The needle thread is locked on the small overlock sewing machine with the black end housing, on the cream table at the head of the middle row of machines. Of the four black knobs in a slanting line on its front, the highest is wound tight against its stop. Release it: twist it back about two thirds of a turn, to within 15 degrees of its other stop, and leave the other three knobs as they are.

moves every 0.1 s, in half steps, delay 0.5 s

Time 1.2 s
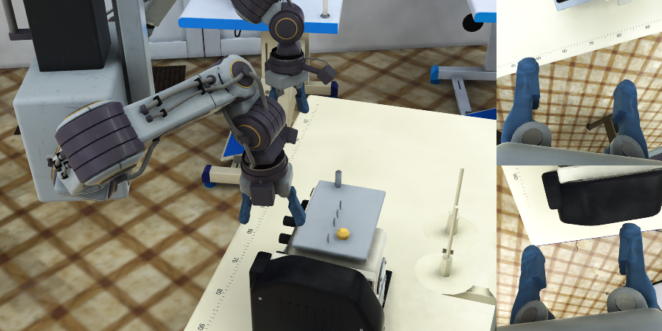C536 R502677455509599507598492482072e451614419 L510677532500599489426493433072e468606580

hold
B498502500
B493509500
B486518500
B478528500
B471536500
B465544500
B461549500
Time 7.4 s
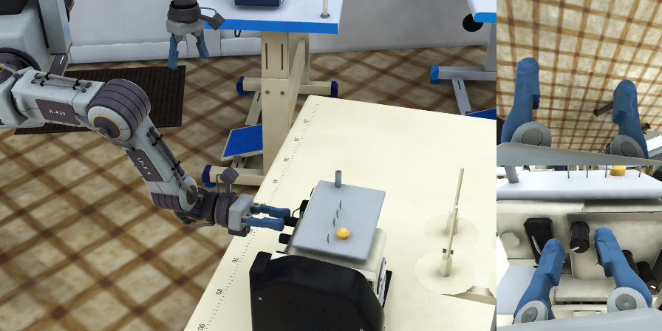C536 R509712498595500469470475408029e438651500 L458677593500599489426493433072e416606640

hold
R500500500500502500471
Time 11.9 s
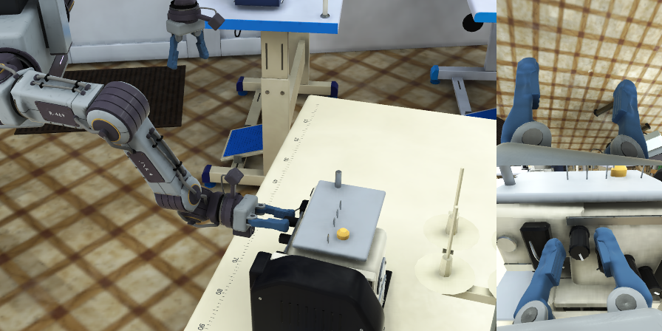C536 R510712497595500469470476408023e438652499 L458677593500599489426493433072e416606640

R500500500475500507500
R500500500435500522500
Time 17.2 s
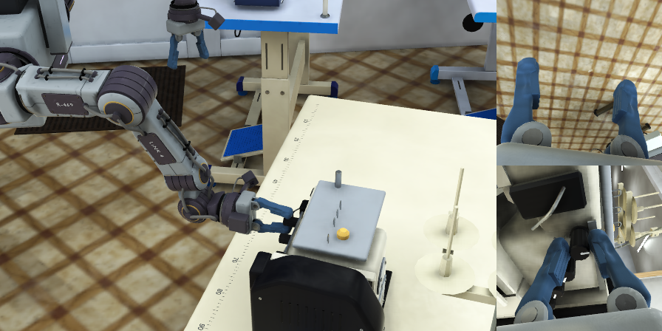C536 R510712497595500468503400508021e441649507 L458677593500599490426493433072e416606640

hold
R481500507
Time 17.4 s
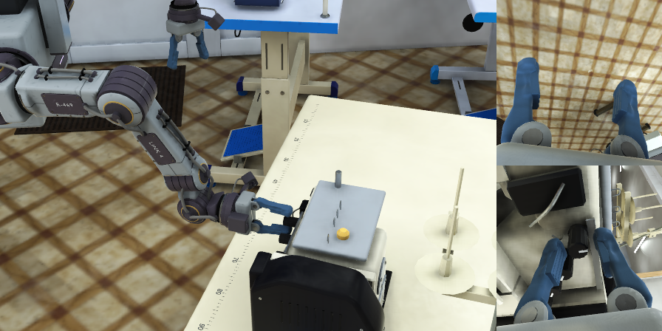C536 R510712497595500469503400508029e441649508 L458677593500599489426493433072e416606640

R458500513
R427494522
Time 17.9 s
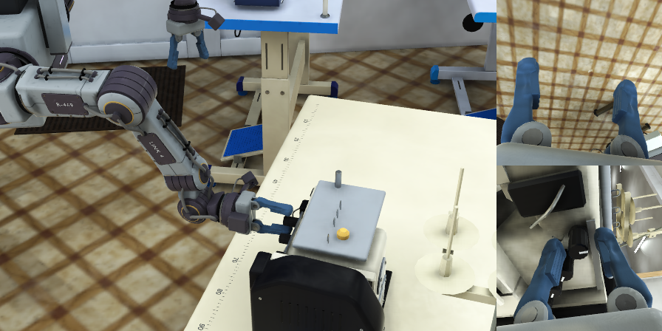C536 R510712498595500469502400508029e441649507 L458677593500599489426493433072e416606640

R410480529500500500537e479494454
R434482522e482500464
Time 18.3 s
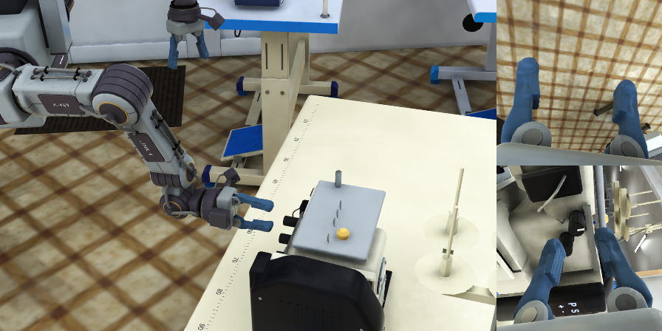C536 R497711502595500469503400508035e438645503 L458677593500599489426493433072e416606641

hold
hold
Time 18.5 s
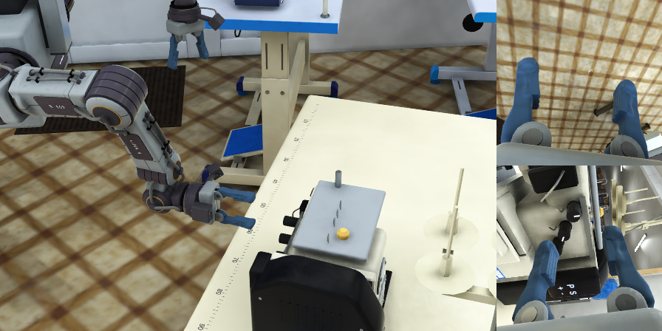C536 R489709504595501468503400508052e437645499 L458677593499599489426493433072e416606641

hold
hold
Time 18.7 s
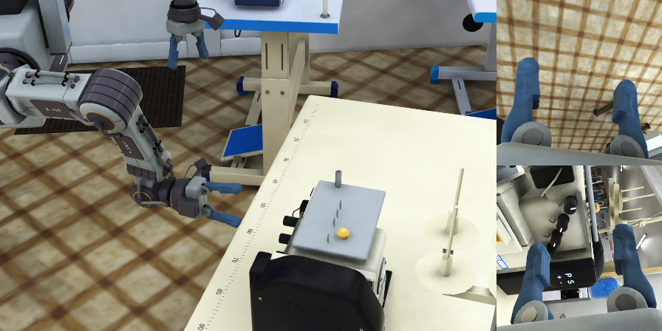C536 R485708506595501469503400508070e435645497 L458677593500599489426493433072e416606641

hold
hold
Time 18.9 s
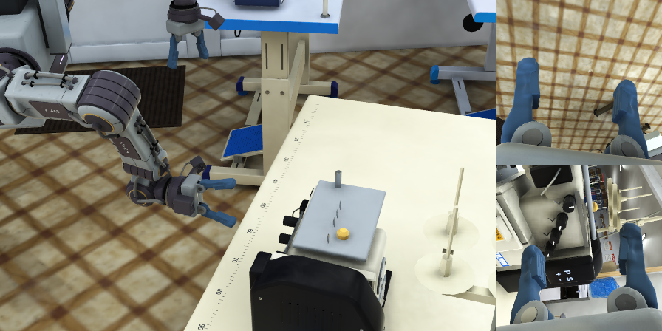C536 R484708506595501469503400508072e435645496 L458677593500599489426493433072e416606641

hold
hold
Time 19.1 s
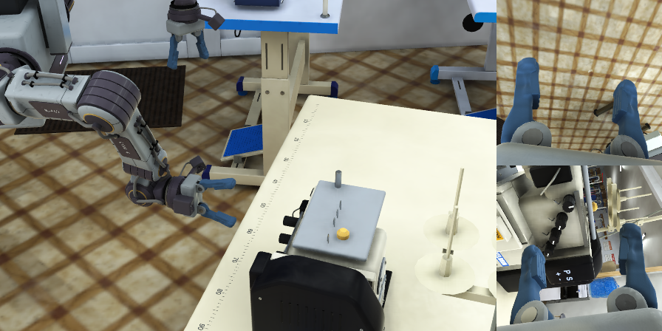C536 R484708506595500469503400508072e435645496 L458677593500599489426493433072e416606640

hold
hold
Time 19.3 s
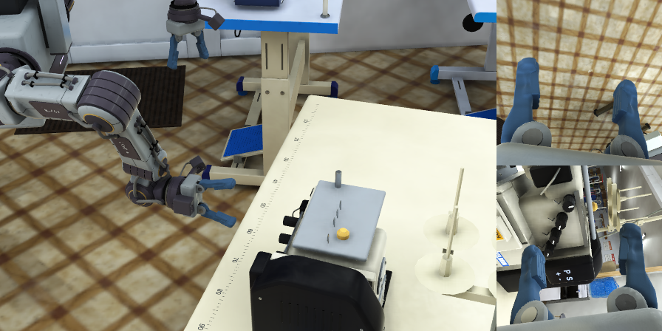C536 R484708506595500469503400508072e435645496 L458677593500599489426493433072e416606640

hold
hold
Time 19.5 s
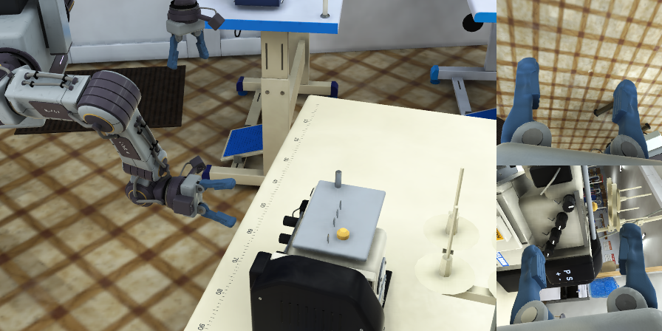C536 R484708506595500469503400508072e435645496 L458677593500599489426493433072e416606640

hold
hold
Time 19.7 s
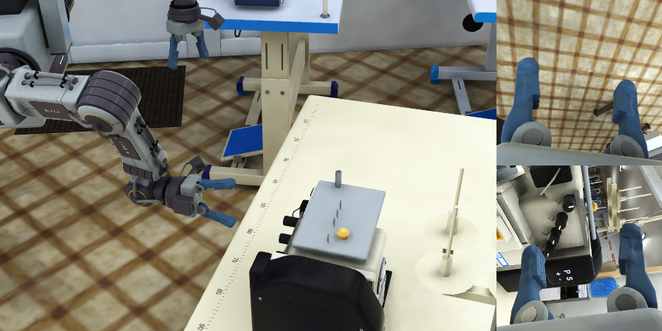C536 R484708506595500469503400508072e435645496 L458677593500599489426493433072e416606640

done
